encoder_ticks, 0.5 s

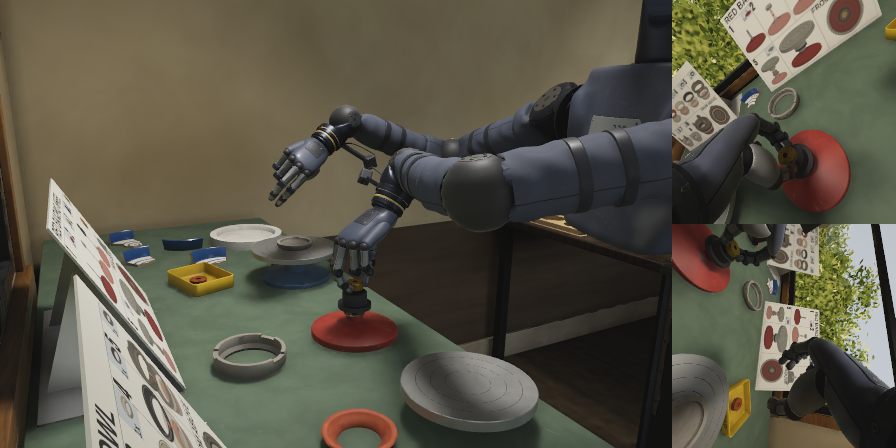R joints 41 61 -28 99 83 -54 -67, 620 -335 211, 66 -13 -74, 27 96 7, 53, tips 15 13 124, 24 81 125, 6 80 125, -10 40 66, -22 39 59. L joints 78 -6 -92 85 45 -106 116, 499 -106 99, 0 0 -100, -88 -47 0, 23, tips 16 -28 124, 24 -65 125, 6 -66 125, -10 -40 64, -21 -39 58. Torso joints 677. Base. Camera 644 800 434, -12 -96 -24, -99 12 0
2518,2742,1731,3176,2989,1434,1290,53,15,13,124,24,81,125,6,80,125,-10,40,66,-22,39,59,2935,1975,998,3014,2562,842,3365,23,16,-28,124,24,-65,125,6,-66,125,-10,-40,64,-21,-39,58,677,0,0,2048

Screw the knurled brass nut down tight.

2519,2742,1732,3176,2990,1434,1290,53,15,13,124,24,81,125,6,80,125,-10,40,66,-21,39,59,2989,2165,947,3180,2579,1274,2855,7,16,-44,120,23,-57,123,6,-58,122,-10,-40,59,-21,-39,54,676,0,0,2048
